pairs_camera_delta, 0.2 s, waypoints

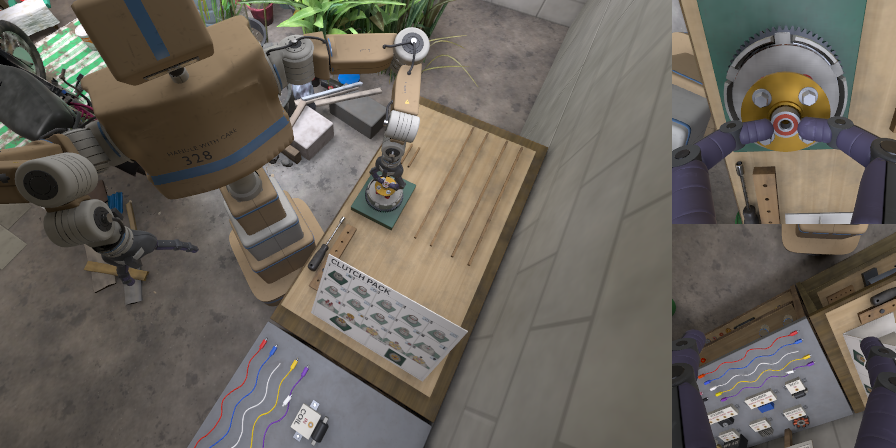R -385 90 724, 4 39 92, 87 -47 16, 126, tips 0 -74 146, 0 74 147. L 172 -136 1135, 4 39 92, 86 46 -23, 17, tips 0 18 130, 0 -15 131. Base. Camera 1961, -4 -39 -92

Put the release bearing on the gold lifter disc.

R: position x=+0 y=+0 z=+0 | L: position x=+0 y=+2 z=+3 grip=-15 thumb thumb_x=+0 thumb_y=-4 thumb_z=-2 index index_x=+0 index_y=+7 index_z=-4 | base forward=+0 left=+0 turn_left=+0.0
